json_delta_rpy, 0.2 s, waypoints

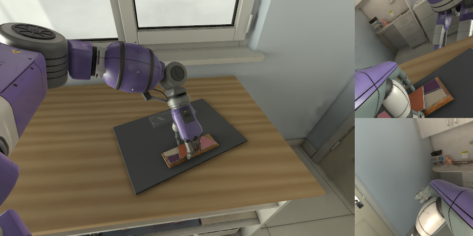R 354 -408 436, 74 -30 -60, -38 -92 0, 96, tips 15 -12 123, 21 106 124, 4 106 125, -13 107 122. L 459 218 30, -1 -1 -100, 44 90 -1, 28, tips 14 -17 124, 15 -76 125, 6 -45 66, -10 -42 59. Base. Head 35 42. Camera 182 48 453, 61 43 -67, 58 -82 0

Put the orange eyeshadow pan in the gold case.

{"right": {"position": {"x": 0.0, "y": 0.1, "z": 0.1}}, "left": {"position": {"x": -0.4, "y": -0.3, "z": 7.6}, "grip": 0.32, "thumb": {"thumb_x": 0.0, "thumb_y": 2.4, "thumb_z": 0.0}, "index": {"index_x": 0.0, "index_y": -1.9, "index_z": 0.0}, "middle": {"middle_x": 0.0, "middle_y": 0.0, "middle_z": -0.1}, "ring": {"ring_x": 0.0, "ring_y": 0.5, "ring_z": 0.4}}}
